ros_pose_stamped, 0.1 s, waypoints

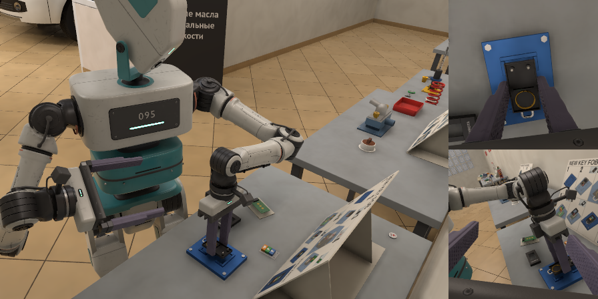R 382 -91 268, -9 98 -17, 90 0 -43, 128. L 429 83 41, 8 -7 -99, 33 -94 9, 41. Base. Camera 1034 -312 788, -72 47 -52, 51 86 7
right_pose: {position: {x: 0.3820, y: -0.0905, z: 0.2685}, orientation: {x: -0.630, y: -0.432, z: -0.317, w: 0.561}}
right_gripper: {position: 0.1280}
left_pose: {position: {x: 0.4290, y: 0.0835, z: 0.0406}, orientation: {x: 0.984, y: 0.169, z: 0.033, w: 0.042}}
left_gripper: {position: 0.0413}
base: {forward: 0.0000, left: 0.0000, turn_left: 0.000}

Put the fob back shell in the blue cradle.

right_pose: {position: {x: 0.3817, y: -0.0915, z: 0.2686}, orientation: {x: -0.630, y: -0.433, z: -0.317, w: 0.562}}
left_pose: {position: {x: 0.4306, y: 0.0835, z: 0.0322}, orientation: {x: 0.985, y: 0.164, z: 0.031, w: 0.041}}
left_gripper: {position: 0.0364}
base: {forward: 0.0000, left: -0.0001, turn_left: 0.000}
